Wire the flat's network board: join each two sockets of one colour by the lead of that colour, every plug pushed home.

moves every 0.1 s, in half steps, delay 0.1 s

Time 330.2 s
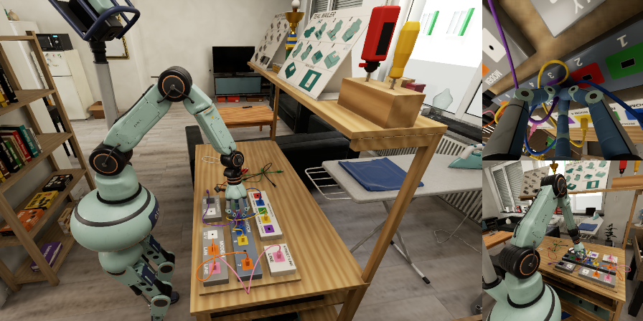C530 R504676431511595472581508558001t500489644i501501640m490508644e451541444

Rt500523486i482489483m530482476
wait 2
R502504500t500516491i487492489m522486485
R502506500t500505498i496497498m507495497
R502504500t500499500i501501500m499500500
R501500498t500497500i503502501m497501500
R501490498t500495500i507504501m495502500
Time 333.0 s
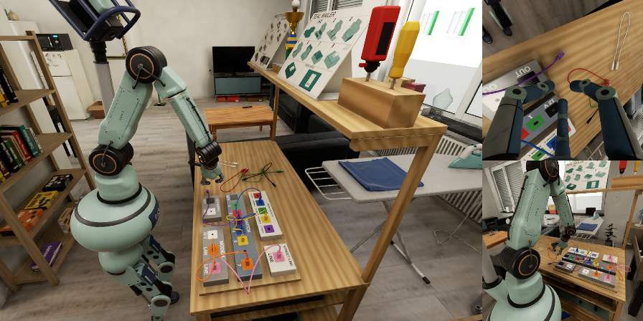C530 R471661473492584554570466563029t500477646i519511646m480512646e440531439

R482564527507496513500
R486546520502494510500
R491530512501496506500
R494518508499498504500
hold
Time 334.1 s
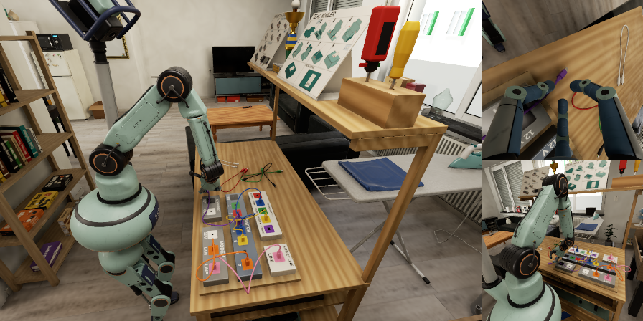C530 R466675479482580558571470564029t500477646i519511646m480512646e451541442

R492518518
R490526527498502499500
R488532529496504499500
R488534527
R491534525498502499500
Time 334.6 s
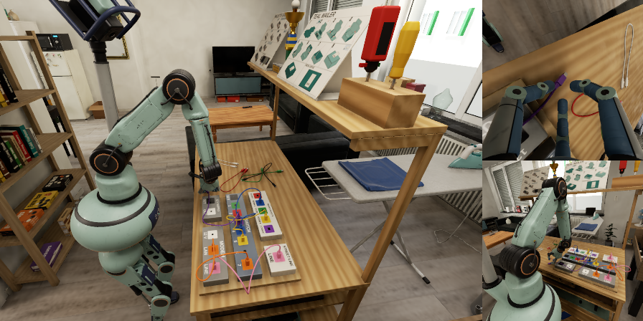C530 R463681485483581556572471563029t500477646i519511646m480512646e455546448

R494530518
R496522511
R499510504
hold
hold
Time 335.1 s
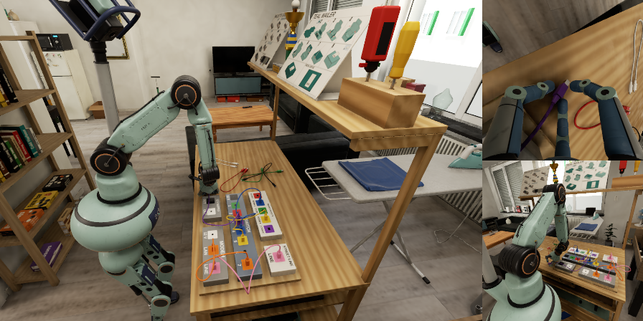C530 R462687489484581556572471563029t500477646i519511646m480512646e458549451

R500500500
hold
R500504500
R500508500
R500508500
R500500500
Rt500499501
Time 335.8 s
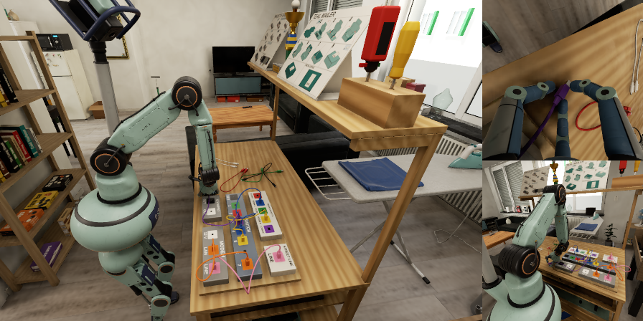C530 R462688489484581556572471563028t500478646i519511646m480512646e458550451

hold
Rm500500501
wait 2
Rt500499501
R500498500498498499500
R500496500498496499500
hold
R500498498
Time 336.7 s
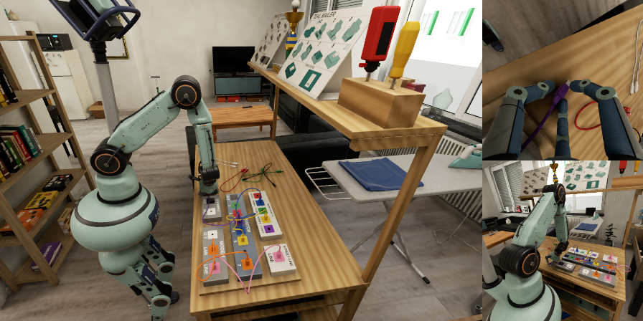C530 R462687489484582555571471565029t500477647i519511646m480512647e457549451

Rt500500499
Rt500512499i491495500m510494499
Rt500505499i496498499m505497498
Rt500504500i497498500m504498500
Rt500505500i496498500m504498500
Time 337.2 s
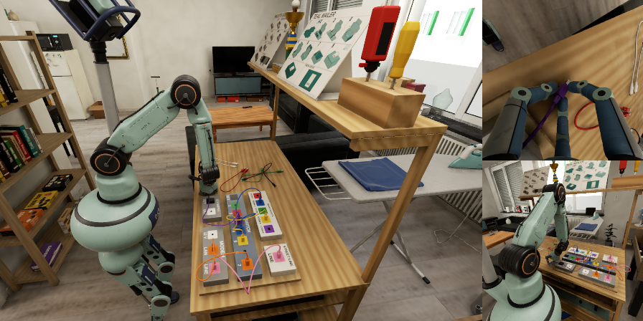C530 R462687489483582555571471565017t500484646i514508646m486508646e457549451

Rt500504501m503498501
Rt500505500i496498500m504497500
Rt500502498i497498498m504497497
Rt500505497i494496496m508495495
hold
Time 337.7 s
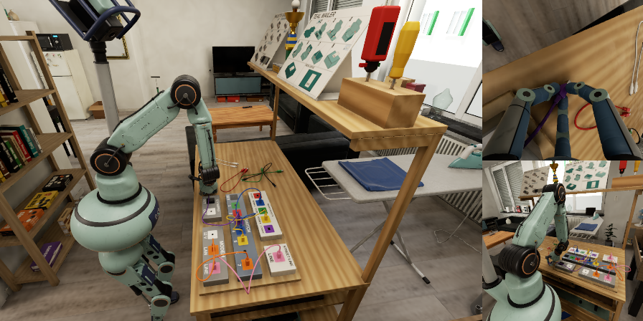C530 R462687489483582555571471565012t500486647i512507647m488508647e457549451

Ri495498497m506496496
Rt500504498i497499498m505496497
Rt500503498i498499499m503497498
hold
hold
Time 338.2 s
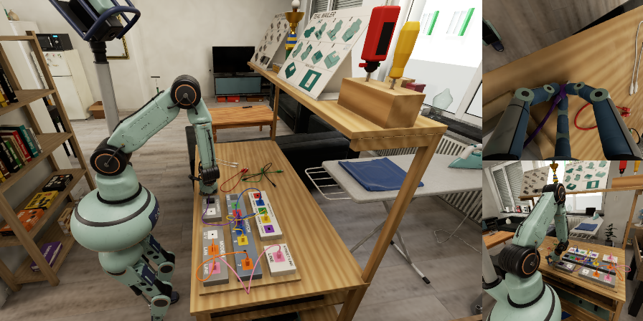C530 R462687489483582555571471565011t500486646i511507646m488508646e457549451

hold
hold
R500498500
R500496500
R500490500
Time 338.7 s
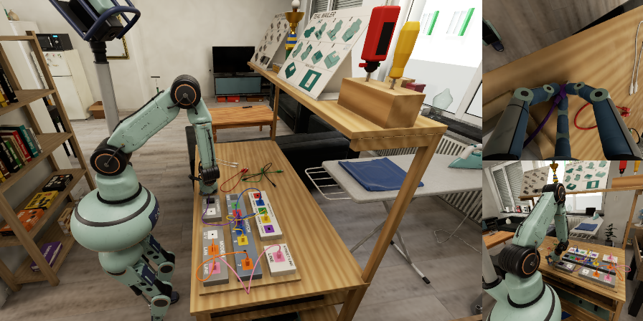C530 R462687489484582555571471565011t500486646i511507646m488508646e457549451

R498482500
R498478500
R500478500m504496498
R500484500
R500490500m505496497
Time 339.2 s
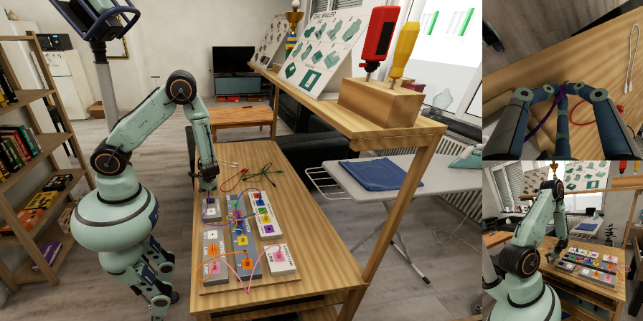C530 R462682489484582555571471565011t500486646i511507646m488507646e453544450

Rt500504498
hold
Rm505496497
Rm505495497
Ri497498498
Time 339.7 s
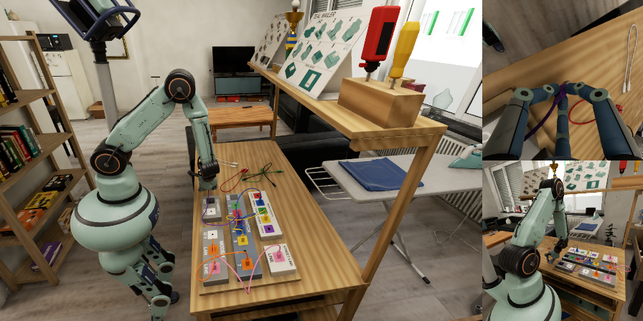C530 R462681489483582555571471565011t500486646i511507646m488507646e453544450

R502490500498500500500t500508496i492495495m510493494
R504472499496500499500t500513494i486492492m516489490
R505450497491500498500t500515493i485491491m518488488
R507432494489500498500t500515492
R512420491489502496500t500512494i490493494m515489490
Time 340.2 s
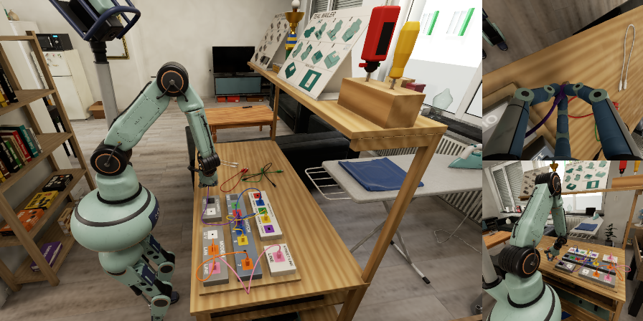C530 R464669488485586549571474566008t500487646i509505645m488507646e444535450

R519410485487502497500t500510494i492494495m514490491
R524406480485502497500t500512494i490493494m516489490
R529408477483502496500t500514492i488492492m517488488
R535410473483502496500i487492492m518487488
R540412470483502496500t499515492m518487487
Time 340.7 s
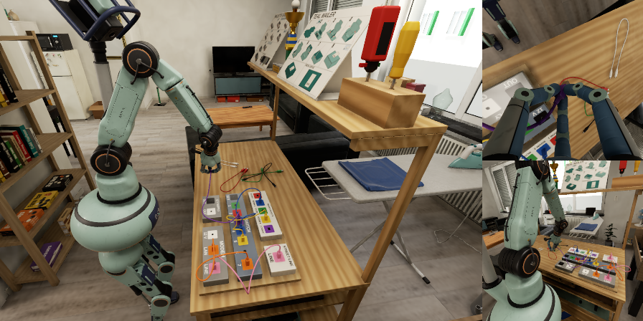C530 R471646482490592538571480568008t500487646i509505645m489507646e423521446

R545418465481502496500
R548422460481502496500
R551428455483502496500
R555434452485502495500
R560440449485502497500
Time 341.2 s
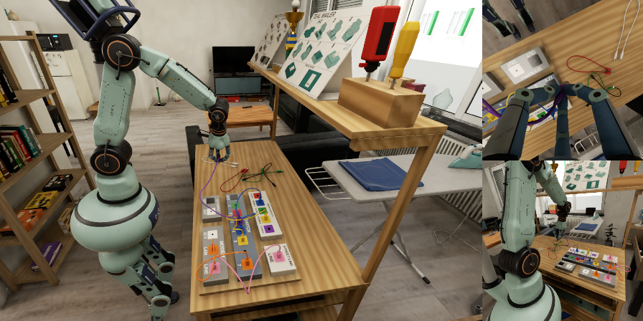C530 R485625470494597523572488569008t500487646i509505645m489506646e415518443

R563446444485504497500
R566454441485504497500
R568462439485502497500
R569468435487502497500
R569474433487504497500
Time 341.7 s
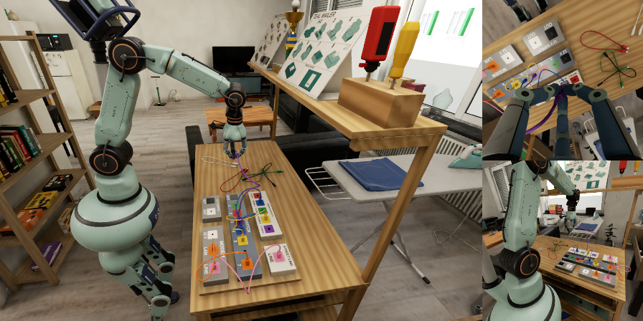C530 R503613453497599510573495568008t500487646i509505645m489506646e422520441

R568482429487504497500
R567490425487504497500
R561500420486504495500
R557510419486504495500
R553520420489502496500t499515492i488492493m518486487
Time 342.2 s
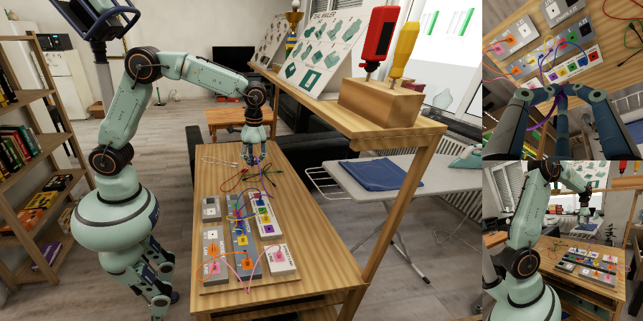C530 R520611432500600499576501565008t500487646i509505645m489506646e435527437

R551532420487502497500
R547548428487502497500
R544564441487502497500
R538578460489502496500
R529590483489502498500
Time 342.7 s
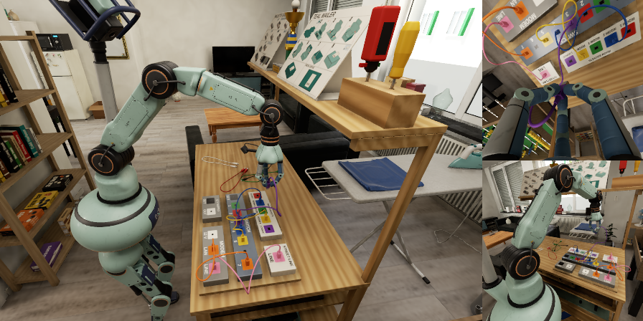C530 R533626414502599488577506563008t500487646i509505645m489506646e448538431

R518598500491500498500t499515492i489493493
R512600509493500497500t499515492
R509598512493500497500t499515491
R505590513493500497500t499515491
R503580512t499515491m518486486
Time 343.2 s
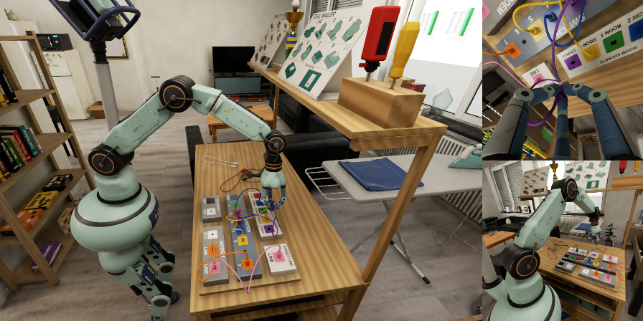C530 R536654416503598481578510562008t500487645i509505645m489506646e458548433

R500566510498500499500t499515491i490493493
R500552508498498499500t499515491
R499536506498498499500t499515491
R499522504t499515492i490493494
R499510502t499515492m518485486
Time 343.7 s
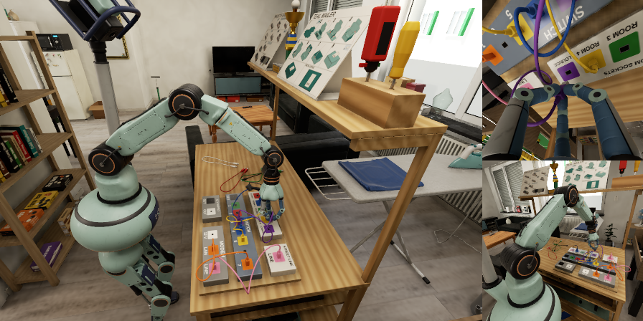C530 R536665418504598479577510563008t500487645i509505645m489506645e462554435

R500504500t499515492
Rt499516492
Rt499516491
R500500500t499516491
Rt498515491i491493494
R500502498502502500500t498515491
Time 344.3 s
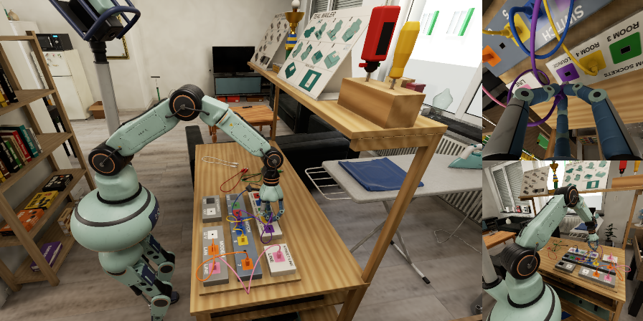C530 R536665418504598480577510563008t500487645i509505645m489506645e462554435

R500508498506502501500t498515492
R497510497508502500500t498515492
R499510496508502500500t498515492
R500510498508502500500t498516492
R500512498508502500500t498516492i491494495
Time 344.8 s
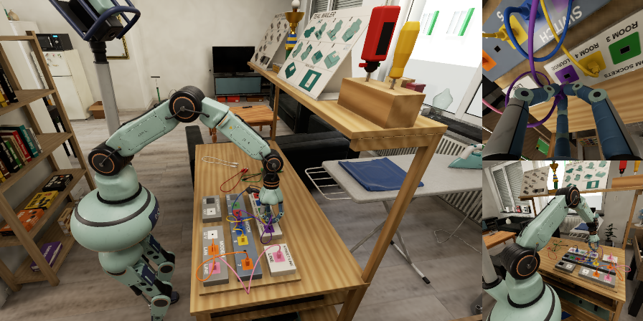C530 R536668417503599486578506562008t500487646i509505645m489506645e462555432

R500510498506502501500t498516491
R498510499504502501500t498516491
R498512499t498516491
R500512500t498515491
R500512500t500515492i484491489m519489488
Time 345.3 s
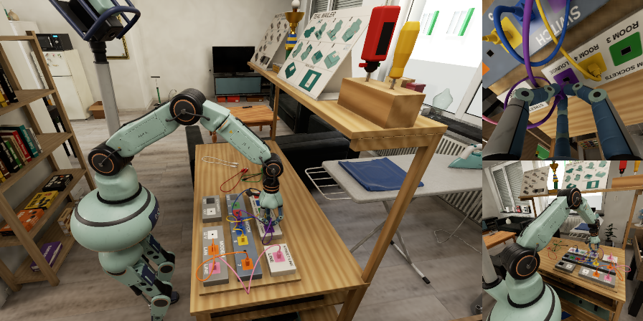C530 R536671417502599489579504561008t500487646i509505645m489506645e463557431

R500510500
R500508500
R500508500t500513494i487492491m517490490
R500508500t500510496i490494494m513492493
R500506500t500510495
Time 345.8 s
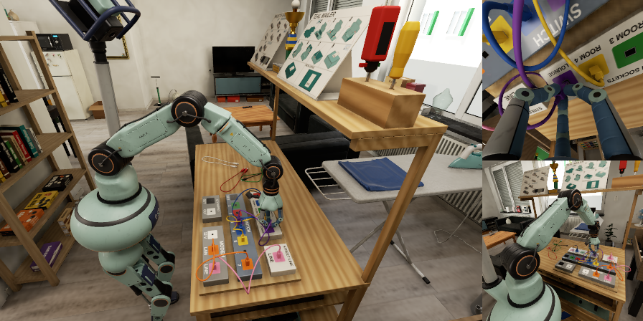C530 R535673417502599489579505561008t500487646i509505645m489507646e464558431

R500506500m514491492
R500508500
Rt500511494i488493493m515491491
R500500500t500513493i487492491m517490489
Rt500514493i486491491m518489489
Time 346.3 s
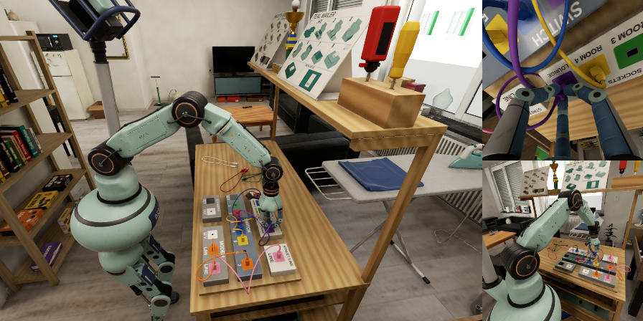C530 R536674417503599489579504561008t500488646i508505645m489507646e464558431

hold
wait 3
Rt500513493
R500504500t500515492i483490489m520488487
R500508502502500500500t500516491i483490488m521488486
R499508504504498501500t500517491i481489487m522487485
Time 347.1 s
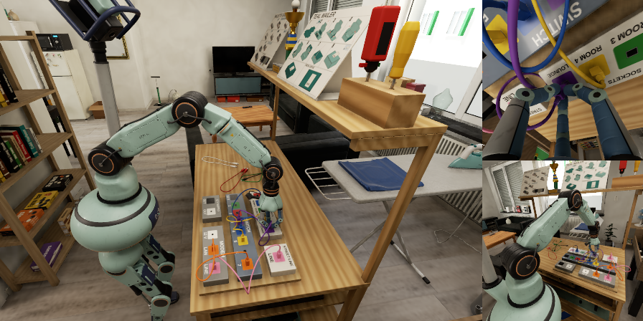C530 R536674417503599490579504561007t500488646i508505645m489507646e465558431

R498508509504498501500t500519489i479487484m525485482
R498510511507498503500t500521487i477486481m527484479
R498508511507498503500t500522486i477486481m528483478
R500508508
R499510506
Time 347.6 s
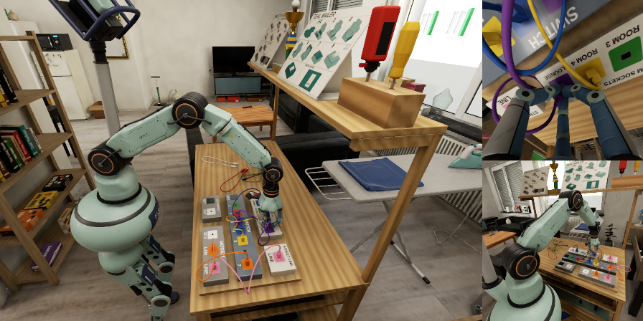C530 R535675418502600494578503562004t500488645i505504643m490507645e465559430

R499510506502500501500
hold
hold
R499508504502500500500t500524485i477486479m529481476
R499512502t500525484i476485478m530481474
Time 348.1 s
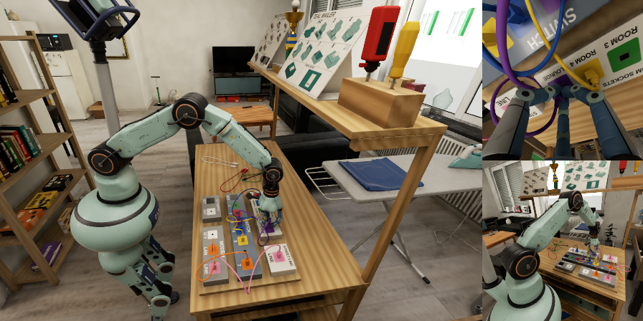C530 R535675419502600494578502562004t500489645i505504643m490508645e465559430

R500514500i476485477
R500514500m530480473
R500514500
hold
R500516502
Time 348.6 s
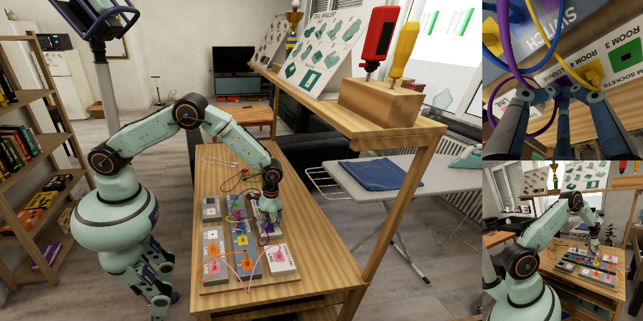C530 R535676419502600495578502562003t500489645i505504643m491508645e465560430

R500518502
hold
hold
hold
R500518500
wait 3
R500520500
R500522500
R500524500
hold
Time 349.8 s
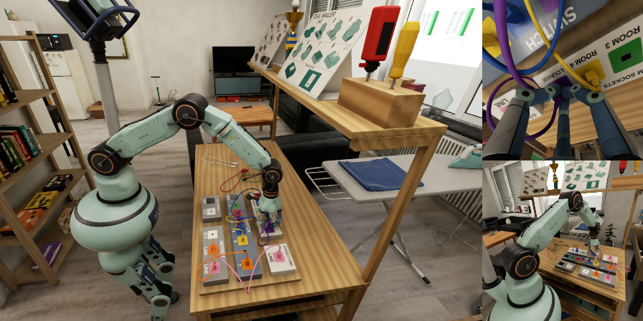C530 R535676419502600495578502562003t500489645i504503642m491508645e465560430

hold
R501522498
hold
R500524498
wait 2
R501508498t500522486i479487482m526481478
R501510498t500510494i492494493m514488490
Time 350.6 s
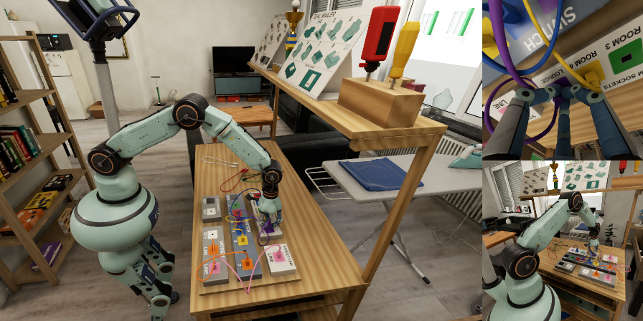C530 R535676419502600495578502562003t500489645i504504642m491509645e465560430

R503502495502498501500t500496500i507503502m498498499
R503490493504498501500t500492502i513506504m491501502
R502482491504498501500t500491502i514507505m491501502
R502476491504498501500t500493502i513506504m491501502
R503480493505498503500t500497501i504502502m497501501
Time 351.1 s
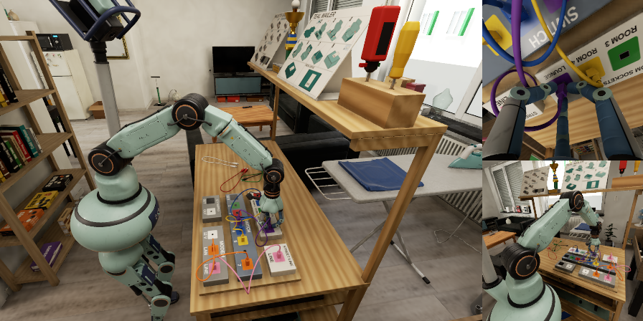C530 R536673417501600498577501563024t500480647i518510647m483509646e465559428

R503484495505498503500t500501500i499500500m500501500
R501490498
Rm501500500
hold
Rt500505500i495497500m504497500
Rm504497500
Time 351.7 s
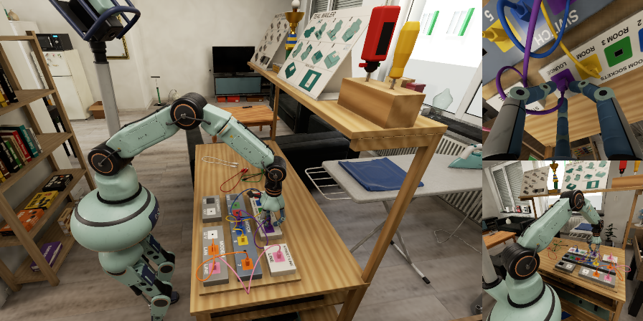C530 R536671417499600500577501564024t500480647i517510647m483510647e464559428

Rt500505500i495497500m505497500
Rt500505500i495497500m505498500
Rt500505500i495497500m505498500
Rt500505500i495497500m505497500
Rt500505500i499499499m505497500
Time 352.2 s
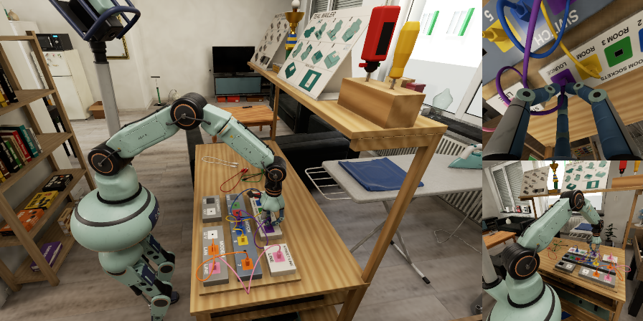C530 R536671417499600500577501564008t500489647i510506648m490506647e464559428

Rt500500499m505497500
Rt500505497i493495496m505497497
Rt500514493i481489489m516491489
Rt500519490i476486484m521487484
Rt500519489i476486483m522487483
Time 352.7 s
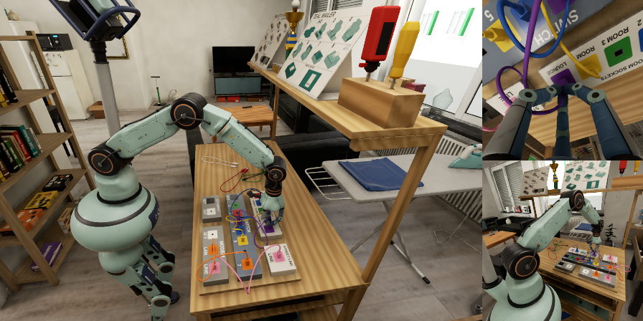C530 R536671417499600500577500564003t500491647i509506647m493505647e464559428

Rt500520488i473484480m525485480
R500502498t500522486i471483477m527484477
Rt500523485i470482476m528483476
hold
R500504498
R500508498
R500514498
R500520498
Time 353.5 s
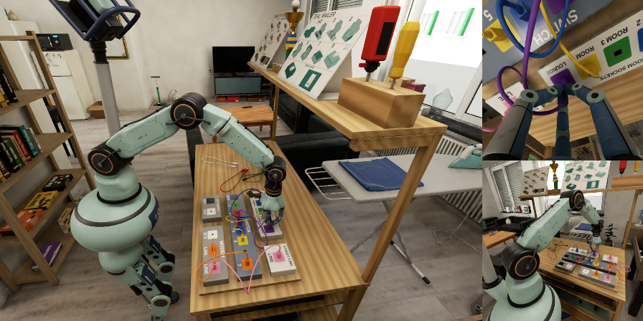C530 R536671417500600500577500564002t500492646i509506647m493505647e465559427

R497524497
R497526497
R499524496
R499524496
R499526496
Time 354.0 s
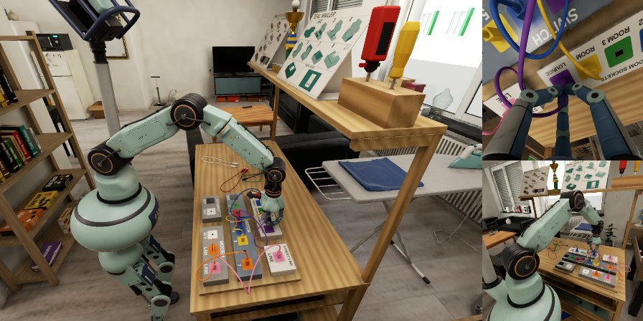C530 R536672417500600501577499564002t500492646i509506647m493505647e465560427

hold
R499528496
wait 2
R501510498500500502500t500520487i472484478m525485478
R499516496499500502500t500510494i484490489m514491489
R499512496t500497499i499499497m499500497
R499504496t500493501i504502500m494503500
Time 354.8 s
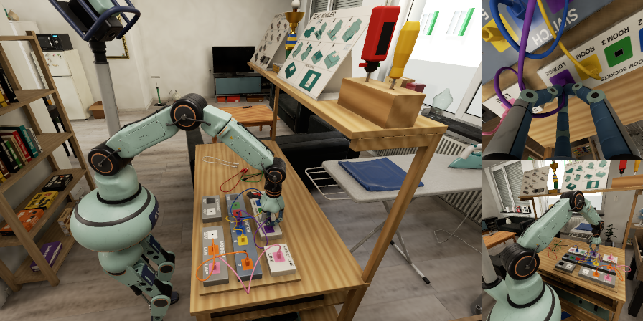C530 R536672417500600501577499564003t500492646i509506647m493505647e465559427

R500496498t500490501i507503500m491504500
R500486498t500490501i508504501m491505501
R500476500i507504500
R500472500t500495500i506503500m495503500
R500464502499500496500i503502500
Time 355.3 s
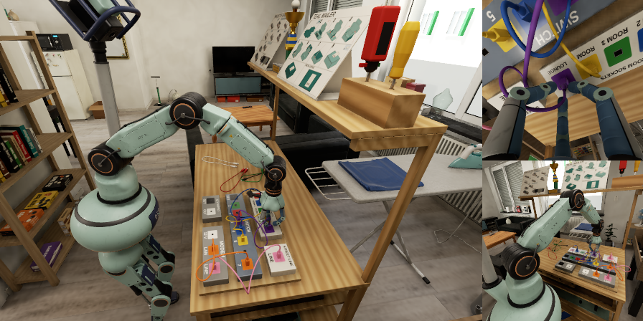C530 R536668417499600500577500564024t500479647i518510646m483510646e463557428

R499452502498500492500
R496434507500498490500
R492420518500498490500
R486416538504498489500
R483426559512496491500
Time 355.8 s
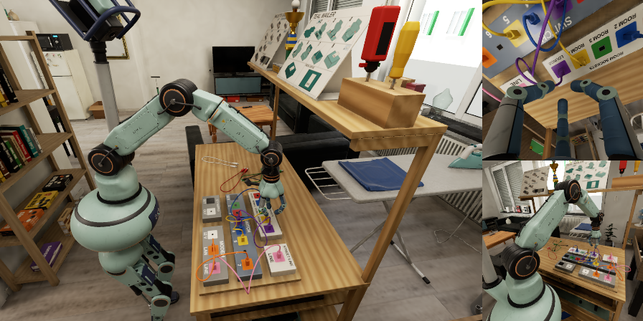C530 R535651420508600500576494565029t500477647i520512646m480512646e453543431

R478452581523498495500
R473480597533500499500
R473496605541504499500
R472500607547508499500
R471502603549512501500
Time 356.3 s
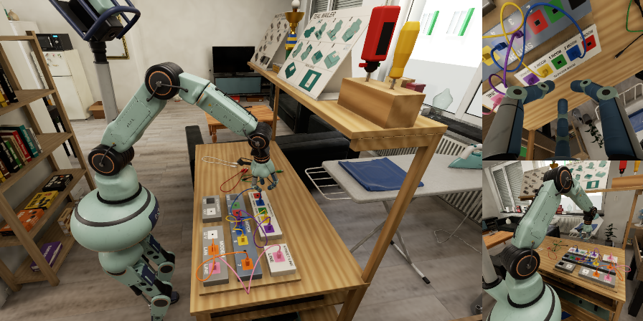C530 R528642448513594530577471558030t500477647i520512646m480512646e446536434

R471504605551514500500
R473504603549518501500
R471504605549520501500
R473506603546522502500
R473510603539522501500
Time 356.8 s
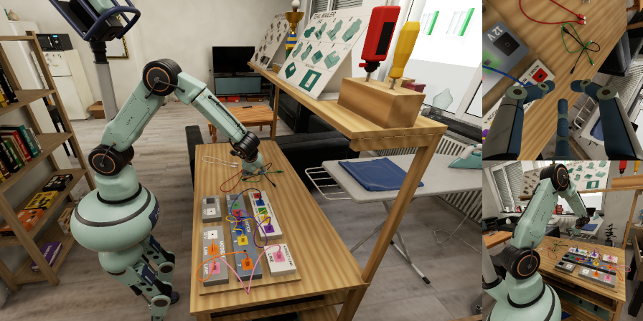C530 R521642474519576562583454530030t500477647i520512646m480512646e445534438

R473520605533522502500
R473530605530522505500
R476544602524520507500
R479554595518518506500
R482566590512516506500
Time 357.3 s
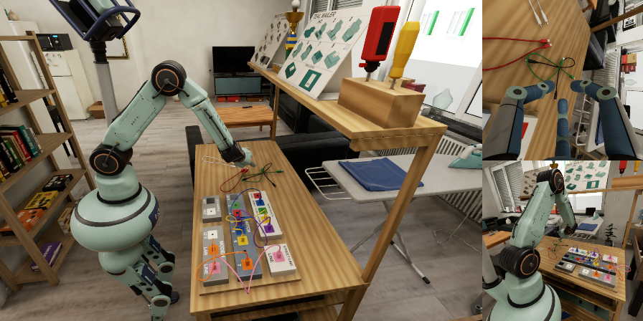C530 R513651505531558575589454499030t500477647i520512646m480512646e449539449

R483574586508512506500
R487578575503506505500
R492576561501502506500
R493566549501498504500
R495554538500496502500
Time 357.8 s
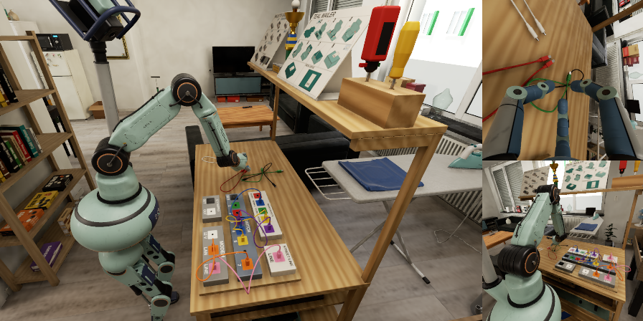C530 R510668523532557576591458493030t500477647i520512646m480512646e457554463

R498540525499496502500
R497528515499496502500
R500516508
R499510504
hold
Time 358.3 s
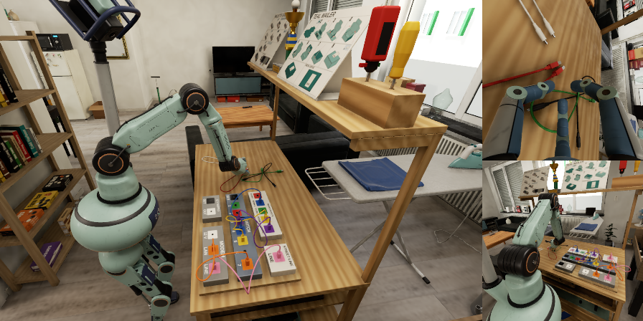C530 R509677528529558576591460496030t500477647i520512646m480512646e460560466

hold
hold
R505502511500502500500
R510504526
R515510540500504500500
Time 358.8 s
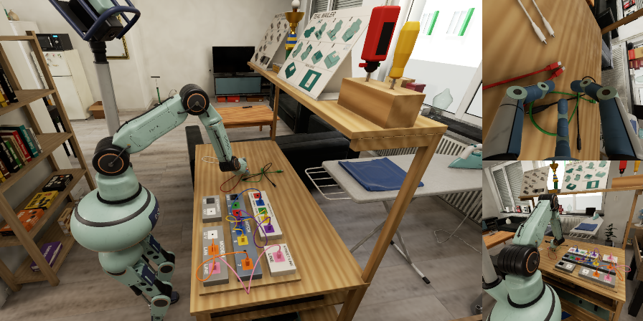C530 R510677531530558576591460495030t500477647i520512646m480512646e460561468

R519514547500506500500
R518516549500506500500
R516516543500506500500
R511520530
R508520517501502498500
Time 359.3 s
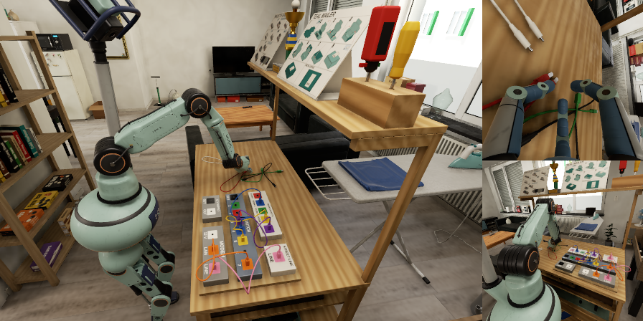C530 R515682542533558575591460491030t500477647i520512646m480512646e460567476

R502512508
R501502504500502500500
R500500500
hold
hold
R500504500
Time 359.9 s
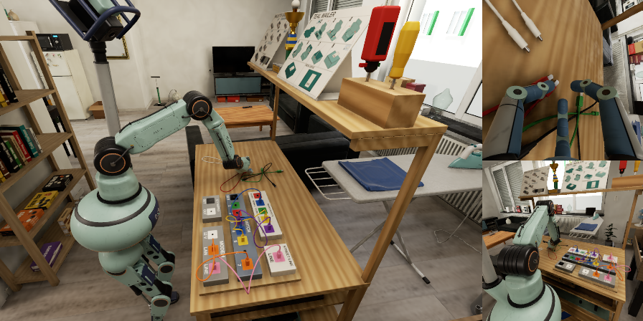C530 R515684543534557574591459490030t500477647i520512646m480512646e461569477

R500508500
R500508500
R500508500
R500510500
R500510500
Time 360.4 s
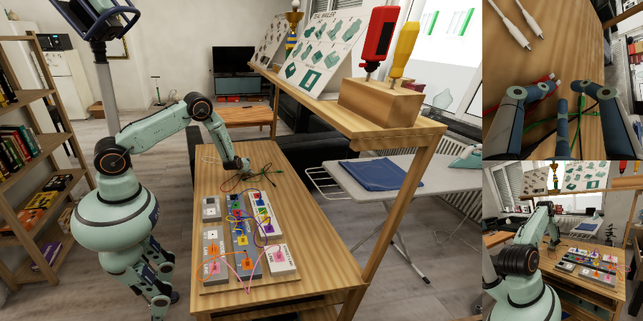C530 R515685543534557575591459490029t500478646i520512646m480512646e461570477

R500498500
Rt500497501
Rt500497501
hold
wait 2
R504502499
